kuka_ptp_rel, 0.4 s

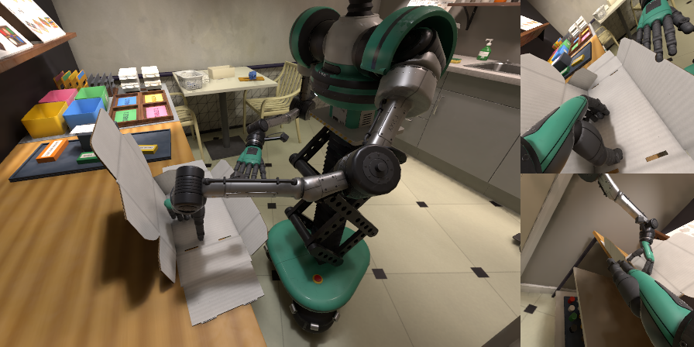R joints -5 18 -29 116 45 -45 -40, 353 42 795, 19 36 -91, 44 80 40, 29, tips 56 104 74, 27 143 96, 4 153 102, -18 144 98, -39 119 89. L joints 48 32 -35 67 80 -79 -69, 556 195 837, 1 -1 -100, -17 98 -1, 66, tips 15 -6 124, 21 -87 126, 4 -88 125, -13 -88 122, -27 -90 109. Torso joints 279. Base. Camera 543 657 1291, -27 -78 -57, -94 33 0

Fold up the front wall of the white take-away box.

R: PTP_REL {A1 10.10, A2 -4.11, A3 -0.10, A4 -0.13, A5 -7.84, A6 -14.56, A7 9.14}
R: GRIP(29.4)
L: PTP_REL {A1 0.06, A2 -0.01, A3 0.01, A4 -0.11, A5 0.04, A6 -0.04, A7 -0.07}
L: GRIP(65.7)
L: SET_middle({middle_x 0.8, middle_y -0.1, middle_z 1.1})
